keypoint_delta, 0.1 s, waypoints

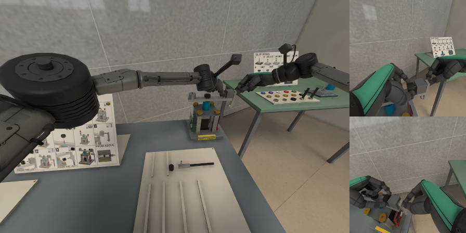R 288 222 513, -70 71 -5, -9 -1 100, 0, tips 14 43 124, 16 54 125, 6 45 66, -10 42 59, -22 41 53. L 211 219 506, 63 74 23, 7 24 -97, 11, tips 15 -28 124, 15 -64 125, 7 -44 66, -10 -40 58, -21 -40 52. Base. Head 6 21. Camera 1211, -2 57 82, 100 3 0

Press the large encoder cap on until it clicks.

R499499501501501493500501502t502507498i501494498m500500500r500500499l501500501 L499499500498498511500504489t501489497i501510497m500499497r500499498l500499498 B500500500
